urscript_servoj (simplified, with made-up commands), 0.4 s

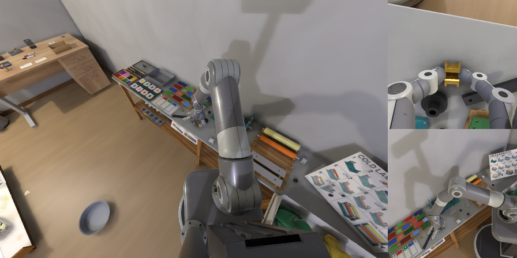R joints -3 54 5 97 -18 34 -47, 618 69 20, 0 0 -100, 61 79 0, 20, tips 0 -23 176, 30 123 159, 0 20 178, -30 124 157. Torso joints 846. Base. Camera 10 151 897, 54 -5 -84, -8 -100 0
servoj([-0.0538, 0.9498, 0.0911, 1.6879, -0.3105, 0.5920, -0.8218])
rq_move(222)
set_thumb([0.000, -0.023, 0.176])
set_index([0.030, 0.123, 0.159])
set_middle([0.000, 0.020, 0.178])
set_ring([-0.030, 0.124, 0.157])
set_torso([0.846])
set_base([0.000, 0.000, 0.0000])

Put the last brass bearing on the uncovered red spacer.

servoj([-0.0528, 0.9348, 0.0928, 1.6945, -0.3119, 0.6014, -0.8250])
rq_move(255)
set_thumb([0.000, 0.002, 0.165])
set_index([0.030, 0.113, 0.167])
set_middle([0.000, -0.015, 0.161])
set_ring([-0.030, 0.113, 0.166])
set_base([0.000, 0.000, 0.0002])
